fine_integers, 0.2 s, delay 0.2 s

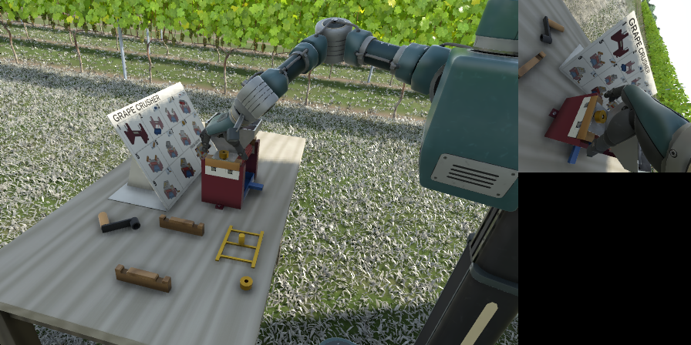R 566 -14 957, 6 -40 -92, 99 13 1, 96, tips 15 -12 123, 24 106 124, 6 105 125, -10 40 66, -22 39 59. Base. Camera 145 640 1325, 38 -79 -48, -88 -47 8
56603,-1434,95705,18441,21093,-3807,9600,1485,-1202,12306,2359,10554,12432,619,10474,12546,-990,3997,6602,-2165,3930,5933,0,0,0

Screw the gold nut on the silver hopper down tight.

56725,-1492,95709,17858,21464,-3741,6539,1501,703,12419,2346,8508,12470,628,8366,12498,-994,3989,6568,-2162,3936,5868,-6,6,2
